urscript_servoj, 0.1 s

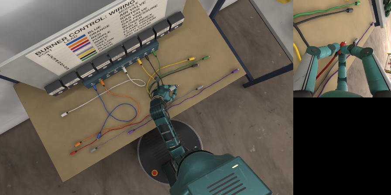R joints 4 -13 120 -21 -68 127, 369 -171 73, 5 -78 -62, -85 -36 39, 6, tips 0 -14 152, 4 2 147, -13 8 153. Torso joints 726. Base. Camera 269 62 1281, 11 -6 -99, -51 -86 0
servoj([0.0702, -0.2268, 2.0916, -0.3587, -1.1899, 2.2233])
rq_move(244)
set_thumb([0.000, -0.014, 0.152])
set_index([0.004, 0.002, 0.147])
set_middle([-0.013, 0.008, 0.153])
set_torso([0.726])
set_base([0.000, 0.000, 0.0000])

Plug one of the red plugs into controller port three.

servoj([-0.0161, -0.2213, 2.2157, -0.2664, -1.2701, 2.0536])
rq_move(255)
set_thumb([0.000, -0.007, 0.149])
set_index([0.003, 0.001, 0.146])
set_middle([-0.002, 0.002, 0.147])
set_base([0.000, 0.000, -0.0002])
